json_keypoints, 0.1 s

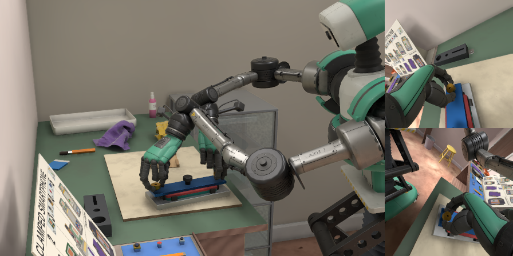R 436 -69 63, 0 0 -100, -23 97 0, 20, tips 15 29 124, 24 64 125, 7 64 125, -10 40 63, -21 39 57. L 603 14 64, 1 0 -100, -73 -68 0, 20, tips 15 -29 124, 24 -64 125, 6 -64 125, -10 -40 64, -21 -39 58. Base. Camera 466 1239 599, 3 -96 -29, -100 -3 0
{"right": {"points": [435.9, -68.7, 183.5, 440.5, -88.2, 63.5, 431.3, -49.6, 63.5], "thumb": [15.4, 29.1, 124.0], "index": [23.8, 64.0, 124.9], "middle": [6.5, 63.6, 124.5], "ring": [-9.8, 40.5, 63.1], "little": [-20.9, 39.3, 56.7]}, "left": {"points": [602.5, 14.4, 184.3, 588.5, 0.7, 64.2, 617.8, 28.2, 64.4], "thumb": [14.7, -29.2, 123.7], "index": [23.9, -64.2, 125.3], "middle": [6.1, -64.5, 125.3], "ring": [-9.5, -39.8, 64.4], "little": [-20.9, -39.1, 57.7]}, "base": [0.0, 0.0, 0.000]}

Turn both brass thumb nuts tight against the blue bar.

{"right": {"points": [435.8, -67.7, 184.1, 436.4, -80.7, 64.2, 434.4, -55.8, 64.1], "thumb": [15.5, 38.2, 121.6], "index": [23.1, 60.5, 123.9], "middle": [6.4, 60.7, 123.6], "ring": [-9.8, 40.6, 61.0], "little": [-20.2, 39.7, 55.1]}, "left": {"points": [602.2, 15.1, 184.3, 592.7, 8.2, 64.3, 612.9, 22.0, 64.4], "thumb": [15.5, -37.2, 121.6], "index": [23.0, -59.8, 123.8], "middle": [5.6, -59.6, 123.3], "ring": [-9.5, -39.8, 61.5], "little": [-19.9, -39.1, 54.8]}}
